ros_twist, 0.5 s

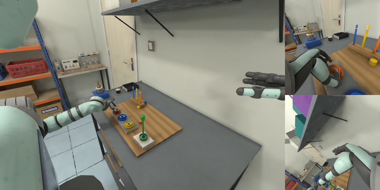R 424 -161 452, -16 99 -5, 99 15 -6, 81, tips 13 -10 103, 18 89 104, 3 90 105. L 456 480 57, 62 -15 -77, -26 -97 -2, 24, tips 14 -13 90, 14 -63 92, 5 -37 56. Base. Camera 147 -207 548, 54 69 -48, 78 -63 -3

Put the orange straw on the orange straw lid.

right_twist: {linear: {x: 0.002, y: 0.000, z: -0.001}, angular: {x: 0.00, y: 0.00, z: 0.00}}
right_gripper: {position: 0.081}
right_thumb: {thumb_x: 0.000, thumb_y: 0.000, thumb_z: 0.000}
right_index: {index_x: 0.000, index_y: 0.000, index_z: 0.000}
right_middle: {middle_x: 0.000, middle_y: 0.000, middle_z: 0.000}
left_twist: {linear: {x: 0.160, y: -0.043, z: 0.107}, angular: {x: -0.04, y: -0.20, z: 0.46}}
left_gripper: {position: 0.026}
left_thumb: {thumb_x: 0.000, thumb_y: -0.002, thumb_z: 0.000}
left_index: {index_x: 0.000, index_y: 0.000, index_z: 0.000}
left_middle: {middle_x: 0.000, middle_y: -0.001, middle_z: 0.006}
cmd_vel: {linear: {x: 0.000, y: 0.000}, angular: {z: 0.000}}
